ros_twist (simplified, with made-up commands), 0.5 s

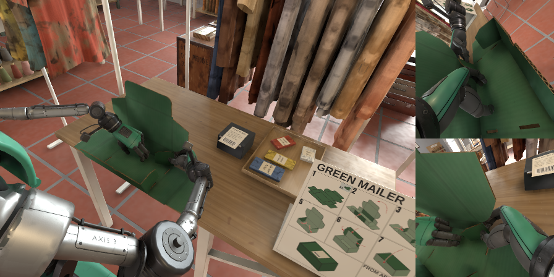R 533 -142 44, -12 86 -50, 99 6 -13, 5, tips 14 42 120, 23 62 124, 6 62 123, -10 42 58, -22 41 52. L 491 -1 18, 19 0 -98, -12 99 -2, 57, tips 13 -10 124, 22 -82 125, 6 -82 125, -9 -41 65, -21 -40 58. Base. Camera 26 -529 714, 68 32 -66, 49 -87 7

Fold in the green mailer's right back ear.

right_twist: {linear: {x: 0.003, y: 0.011, z: -0.001}, angular: {x: -0.01, y: -0.15, z: -0.09}}
right_gripper: {position: 0.000}
right_thumb: {thumb_x: 0.003, thumb_y: 0.017, thumb_z: -0.006}
right_index: {index_x: -0.001, index_y: -0.008, index_z: -0.001}
right_middle: {middle_x: -0.001, middle_y: -0.009, middle_z: -0.002}
right_ring: {ring_x: 0.000, ring_y: 0.000, ring_z: 0.000}
right_little: {little_x: -0.001, little_y: 0.000, little_z: 0.002}
left_twist: {linear: {x: 0.000, y: 0.000, z: 0.000}, angular: {x: 0.00, y: 0.00, z: 0.00}}
left_gripper: {position: 0.056}
left_thumb: {thumb_x: 0.000, thumb_y: 0.000, thumb_z: 0.000}
left_index: {index_x: 0.000, index_y: 0.000, index_z: 0.000}
left_middle: {middle_x: 0.000, middle_y: 0.000, middle_z: 0.000}
left_ring: {ring_x: 0.000, ring_y: 0.000, ring_z: 0.000}
left_little: {little_x: 0.000, little_y: 0.000, little_z: 0.000}
cmd_vel: {linear: {x: 0.000, y: 0.000}, angular: {z: 0.000}}
